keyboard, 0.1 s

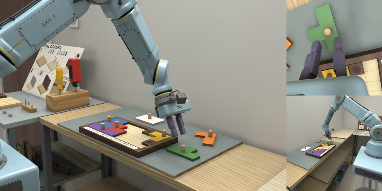R 100 335 919, 29 88 -38, -79 0 -62, 23. Base. Camera 413, 0 23 97, 100 -1 0

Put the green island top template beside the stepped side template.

> d3 f4 s3 e1
